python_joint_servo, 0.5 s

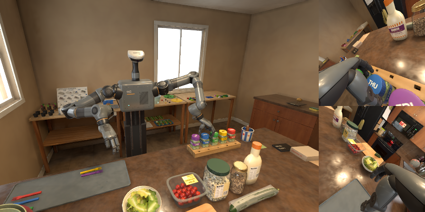R joints 16 68 -20 133 53 -69 34, 520 -217 203, 1 1 -100, 94 35 1, 70, tips 17 3 124, 27 90 125, 6 90 125, -13 40 67. L joints 63 111 -86 120 -126 62 -78, 426 460 127, 1 -1 -100, -50 -87 0, 68, tips 17 -4 124, 27 -88 125, 6 -89 124, -13 -40 67. Torso joints 787. Base. Camera 1308 -195 701, -90 29 -32, 30 95 1
right.servo_j([0.287, 1.190, -0.355, 2.316, 0.917, -1.205, 0.592])
right.gripper.move(0.070)
right.move_thumb(0.017, 0.003, 0.124)
right.move_index(0.027, 0.090, 0.125)
right.move_middle(0.006, 0.090, 0.125)
right.move_ring(-0.013, 0.040, 0.067)
left.servo_j([1.095, 1.936, -1.497, 2.101, -2.194, 1.090, -1.358])
left.gripper.move(0.068)
left.move_thumb(0.017, -0.004, 0.124)
left.move_index(0.027, -0.088, 0.125)
left.move_middle(0.006, -0.089, 0.124)
left.move_ring(-0.013, -0.040, 0.067)
torso.move(0.787)
base.move(0.000, 0.000, 0.000)

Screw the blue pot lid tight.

right.move_index(0.028, 0.089, 0.125)
right.move_middle(0.006, 0.091, 0.125)
left.servo_j([1.097, 1.925, -1.491, 2.113, -2.196, 1.110, -1.341])
left.gripper.move(0.059)
left.move_thumb(0.017, -0.008, 0.124)
left.move_index(0.027, -0.083, 0.125)
left.move_middle(0.006, -0.084, 0.124)
left.move_ring(-0.013, -0.040, 0.066)
